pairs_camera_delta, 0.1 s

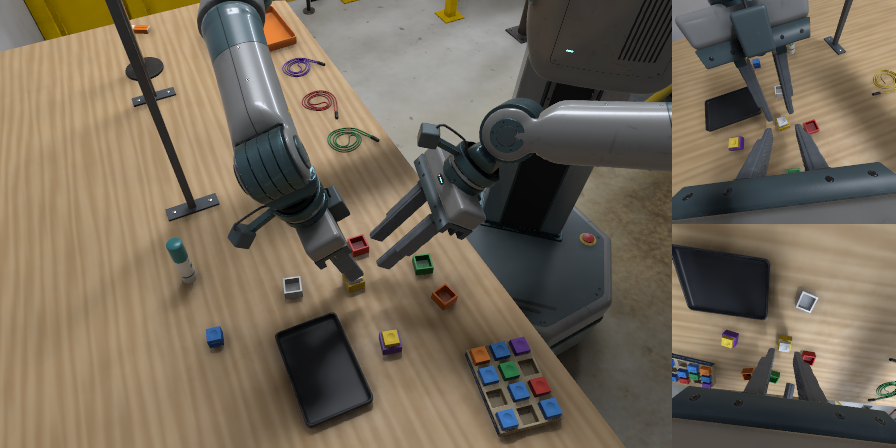R 19 57 783, 35 48 81, -37 -72 59, 34. L 73 35 778, -57 58 59, -15 -77 62, 41. Camera 718, -3 -62 -78

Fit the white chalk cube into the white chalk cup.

R: position x=+2 y=+6 z=+9
